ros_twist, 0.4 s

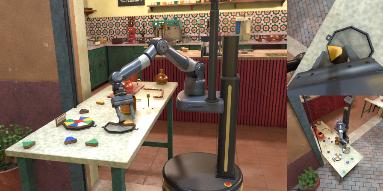R 361 574 846, -36 35 -86, 70 71 0, 64. Base. Camera -99 1847 1337, 27 -93 -26, -96 -27 -3

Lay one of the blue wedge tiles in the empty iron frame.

twist: {linear: {x: 0.013, y: -0.044, z: 0.191}, angular: {x: 0.34, y: 0.02, z: -0.14}}
gripper: {position: 0.064}
cmd_vel: {linear: {x: 0.000, y: 0.000}, angular: {z: 0.000}}
